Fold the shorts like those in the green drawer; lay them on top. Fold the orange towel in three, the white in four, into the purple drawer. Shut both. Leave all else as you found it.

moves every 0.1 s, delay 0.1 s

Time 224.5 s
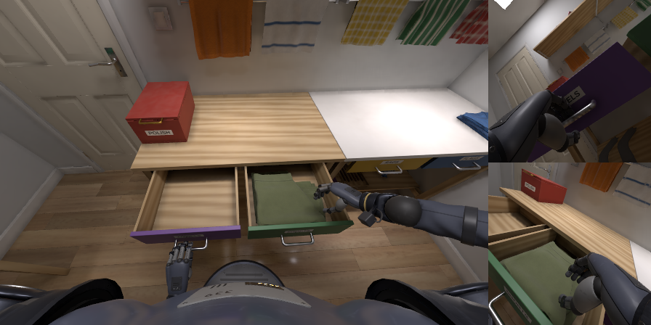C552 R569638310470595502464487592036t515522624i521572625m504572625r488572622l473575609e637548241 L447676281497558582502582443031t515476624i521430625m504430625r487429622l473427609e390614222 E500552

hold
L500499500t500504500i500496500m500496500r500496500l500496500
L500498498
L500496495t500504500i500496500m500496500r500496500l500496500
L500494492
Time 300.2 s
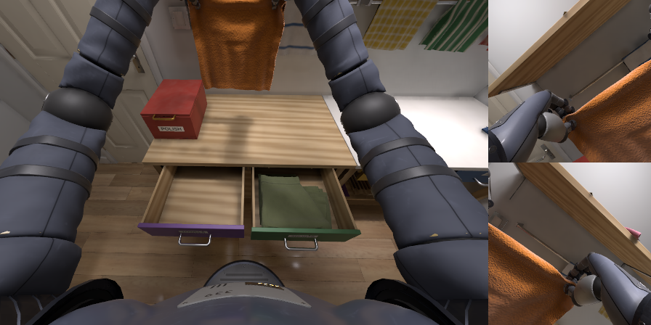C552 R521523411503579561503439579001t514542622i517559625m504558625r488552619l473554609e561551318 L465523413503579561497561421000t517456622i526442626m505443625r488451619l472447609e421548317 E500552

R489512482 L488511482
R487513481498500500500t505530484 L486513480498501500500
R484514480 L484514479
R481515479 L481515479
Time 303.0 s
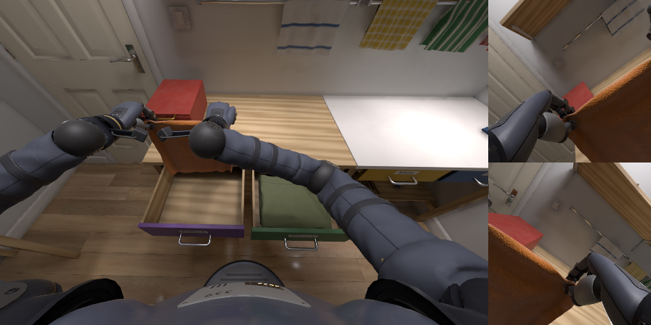C552 R480588355502587550503450587001t514542623i517558625m504558625r488552619l473554609e551592308 L424588357503587550496550413000t517456622i526443625m505443625r488451619l472447609e364571256 E500552

R500532497498500501500 L499532498
R500532499 L500531499499500500500e501506497
R500532499499500500500 L500531498499500500500
R500531498499500500500 L500531498
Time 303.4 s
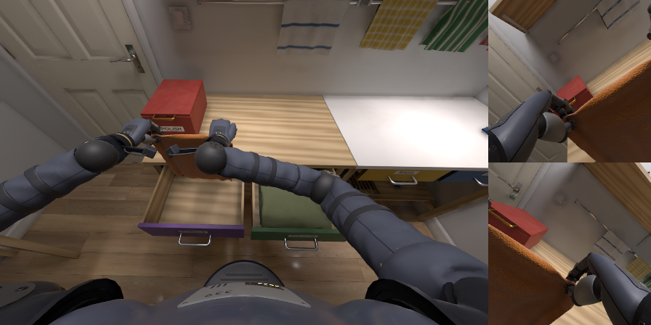C552 R479602353502588548504452588001t514542623i517558625m504558625r488552619l473554609e553598304 L423602356503588548496548412000t517456622i526443625m505443625r488451619l472447609e364573253 E500552

R501529498499500500500 L500530498499500500500i494519492
R501519499 L500519499
Li495520491
hold
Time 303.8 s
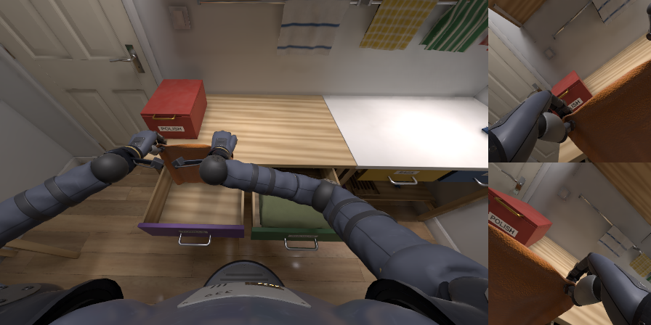C552 R479612353502588547504453588001t514542623i517558625m504558625r488552619l473554609e555603300 L424612355503588547496547412000t514455622i520441626m504444624r488451619l472447609e365577252 E500552

Li501522491
hold
hold
hold
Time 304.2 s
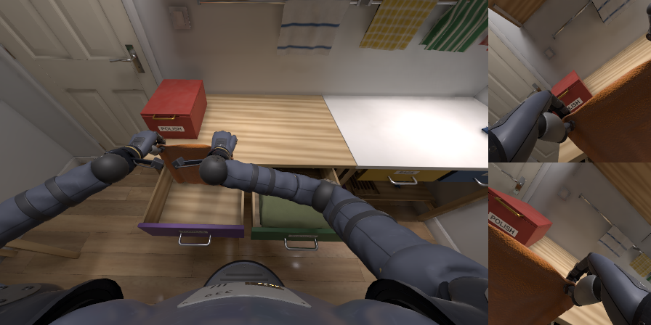C552 R479612353502588547504453588001t514542623i517558625m504558625r488552619l473554609e555603300 L424612355503588547496547412000t514456622i517440626m504444624r488452619l472447609e365577252 E500552

hold
hold
hold
hold
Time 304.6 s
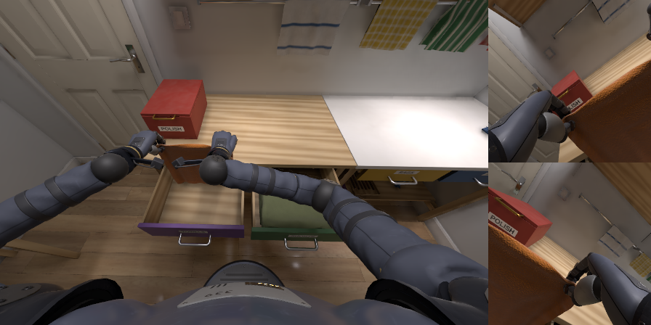C552 R479612353502588547504453588001t514542623i517558625m504558625r488552619l473554609e555603300 L423612355503588547496547412000t514456622i517440626m504444624r488452619l472447609e365577252 E500552

hold
hold
hold
hold
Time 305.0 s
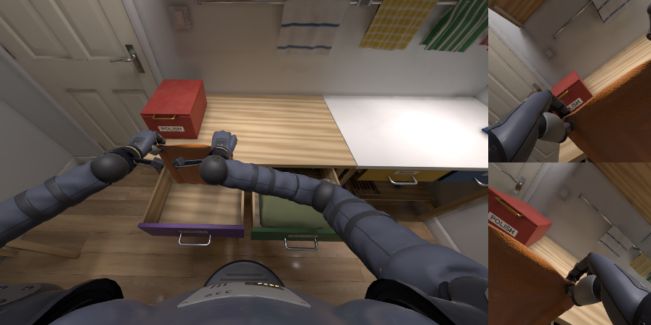C552 R479612353502588547504453588001t514542623i517558625m504558625r488552619l473554609e555603300 L423612355503588547496547412000t514456622i517440626m504444624r488452619l472447609e365577252 E500552

hold
hold
hold
hold
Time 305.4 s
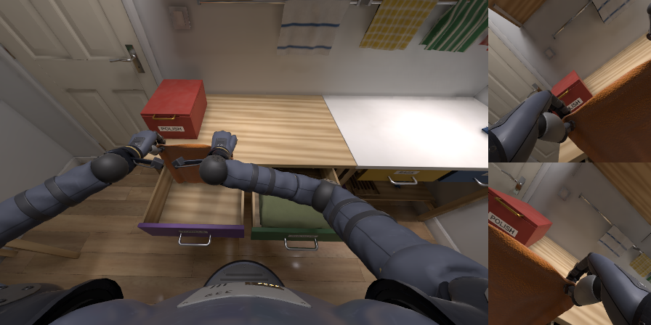C552 R479612353502588547504453588001t514542623i517558625m504558625r488552619l473554609e555603300 L423612355503588547496547412000t514456622i517440626m504444624r488452619l472447609e365577252 E500552

hold
hold
hold
hold
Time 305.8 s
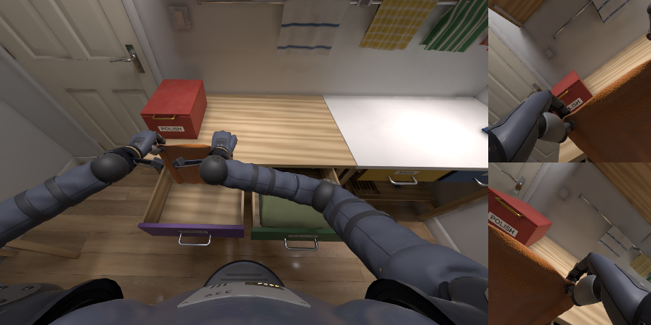C552 R479612353502588547504453588001t514542623i517558625m504558625r488552619l473554609e555603300 L423612355503588547496547412000t514456622i517440626m504444624r488452619l472447609e365577252 E500552

hold
hold
hold
hold
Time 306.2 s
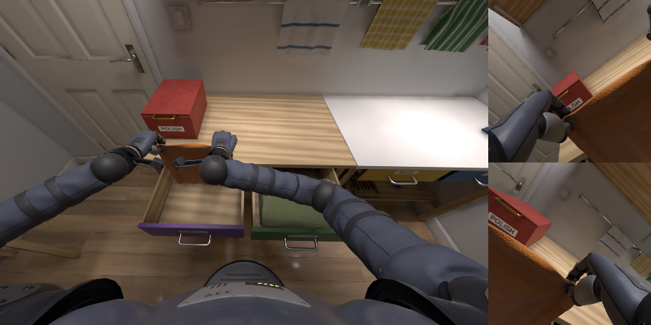C552 R479612353502588547504453588001t514542623i517558625m504558625r488552619l473554609e555603300 L423612355503588547496547412000t514456622i517440626m504444624r488452619l472447609e365577252 E500552

hold
hold
hold
hold
